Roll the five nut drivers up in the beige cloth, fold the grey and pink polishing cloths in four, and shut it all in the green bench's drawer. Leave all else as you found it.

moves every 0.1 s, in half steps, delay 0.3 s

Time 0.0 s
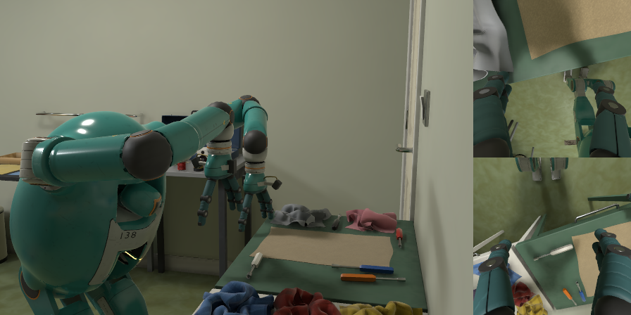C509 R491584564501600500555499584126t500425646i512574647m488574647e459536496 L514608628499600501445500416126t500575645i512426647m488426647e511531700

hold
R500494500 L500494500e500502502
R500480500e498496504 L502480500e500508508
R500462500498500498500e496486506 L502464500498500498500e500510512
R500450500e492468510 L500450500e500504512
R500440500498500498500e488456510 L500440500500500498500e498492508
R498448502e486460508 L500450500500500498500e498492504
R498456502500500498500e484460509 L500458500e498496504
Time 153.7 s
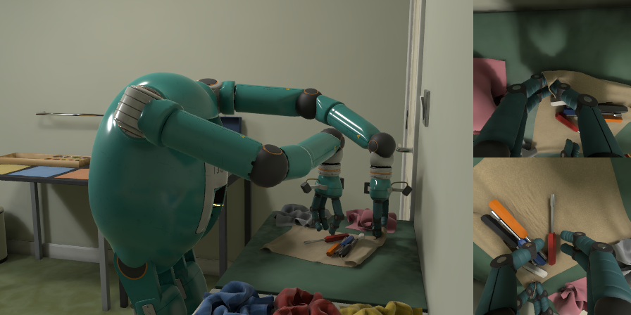C509 R563604595500600500457500590026t500478645i512521647m488521647e518549536 L597607598497600492462491408000t500505647i512494648m488494647e558524660

R500522500
R500514500
hold
hold
hold
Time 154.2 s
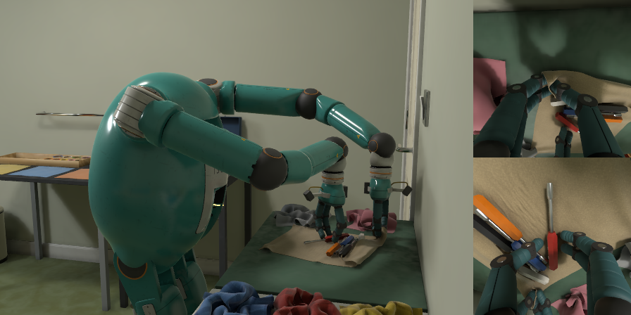C509 R564610596500600500460500592026t500478645i512521647m488521647e517551538 L597607598497600492462491408000t500505647i512494648m488494647e559524660

Rt500505500i500495500m500495500
hold
Rt500505500i500495500m500495500
Rt500505500i500495500m500495500
Rt500505500i500495500m500495500
Rt500503500i500495500m500495500
Rt500504499i500497499m500497499
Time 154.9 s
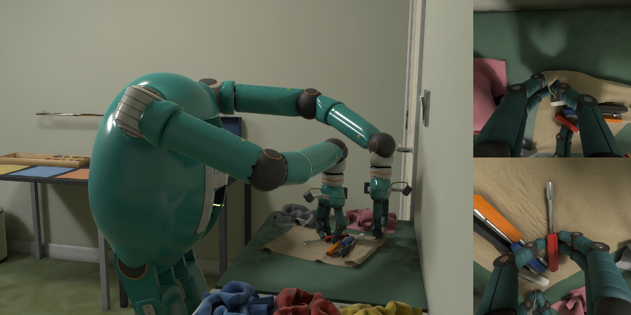C509 R564610596500600500460500591017t500482646i512516647m488517647e517552538 L597607598497600492462491408000t500505647i512494648m488494647e558524660

Rt500510496i500493497m500492497
Rt500515494i500489496m500489496
Rt500516494i500489496m500489496
hold
hold
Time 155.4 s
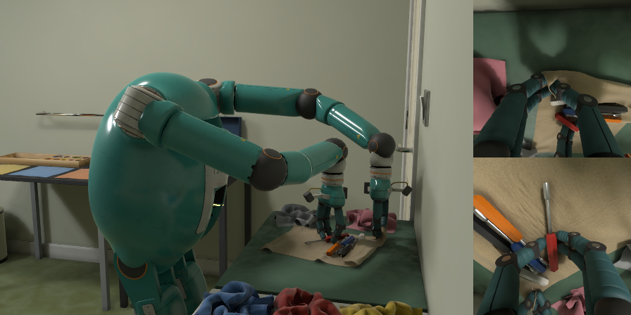C509 R564610596500600500460500591013t500483646i512514647m488514647e517552538 L597607598497600492462491408000t500505647i512494648m488494647e558524660

hold
hold
hold
hold
R500504500
hold
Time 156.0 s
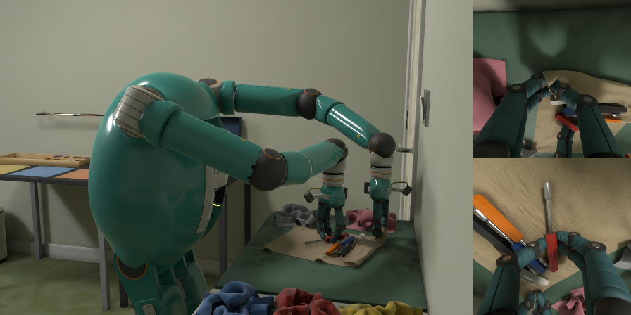C509 R564610596500600500460500591012t500484646i512513647m488514647e517552538 L597607598497600492462491408000t500505647i512494648m488494647e558524660

hold
hold
hold
hold
Lt500479487i500518490m500515492
L503500501t500491494i500507495m500506496
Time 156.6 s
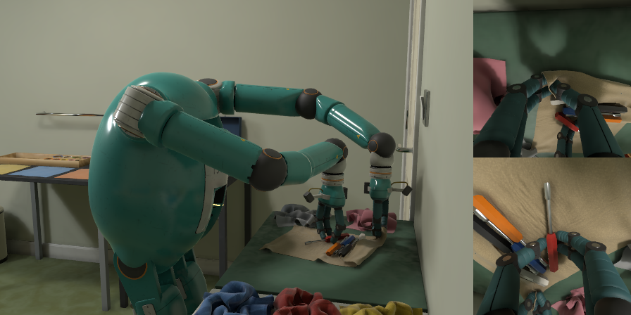C509 R564610596500600500460500591012t500484646i512514647m488514647e517552538 L597607598497600492462491408000t500505647i512494648m488494647e558524660

Lt500506498i500494498m500494499
Lt500512499i500490499m500490500
L500498500t500513500i500489500m500489501
Li500492500
Lt500503500i500497500m500497500
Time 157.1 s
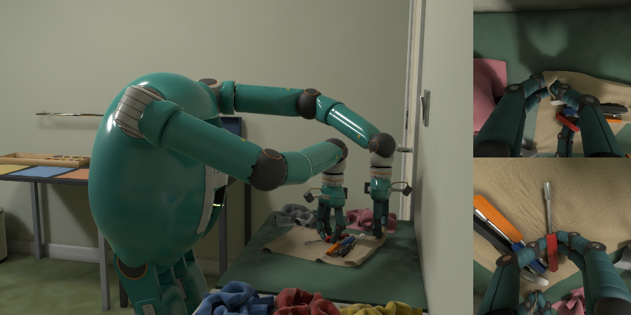C509 R564610596500600500460500591012t500484646i512514647m488514647e517552538 L598607598497600492462491408001t500509645i512491646m488490646e558524660

hold
Lm500501500
L501500502
hold
L501498502
hold
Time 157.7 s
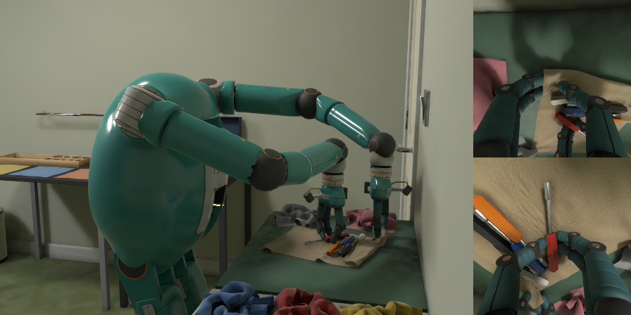C509 R564610596500600500460500591012t500484646i512514647m488514647e517552538 L597607598497600492462491408017t500518645i512484647m488484647e559524660

hold
hold
L502500506
L505500513
L507498517
L509498518
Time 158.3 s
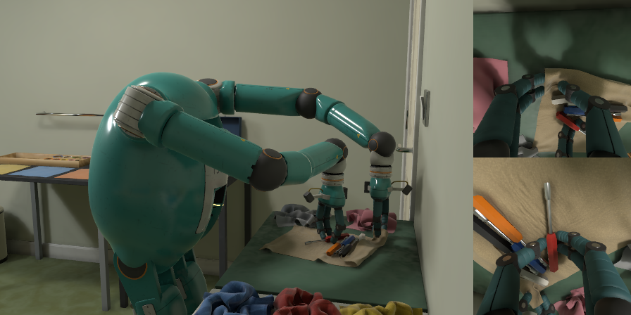C509 R564610596500600500460500591012t500484646i512514647m488514647e517552538 L598607598497600492462491408017t500518645i512484647m488484647e559524661

L510494520
L508492520e503486514
L505484517
L503478518
L501476513500498500500
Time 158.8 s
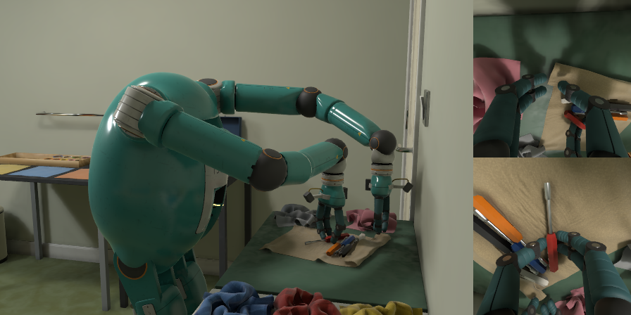C509 R564610596500600500460500591012t500484646i512514647m488514647e517552538 L600606603497600492462491408017t500518645i512484647m488484647e559522664

L499480509500494500500
L497488503500490500500
L496494501501486502500
L497496499501486502500
L497496497500486500500
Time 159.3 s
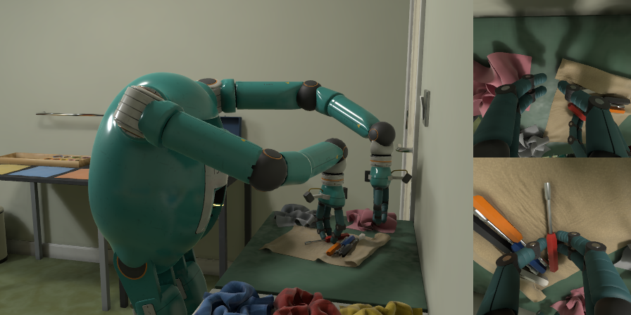C509 R564610596500600500460500591012t500484646i512514647m488514647e517552537 L600600606498600491466491406017t500518645i512484647m488484647e560518668

L495494498500486500500
L495494498500486500500
L495496498500486500500
L495496498500484500500
L495496498500484500500
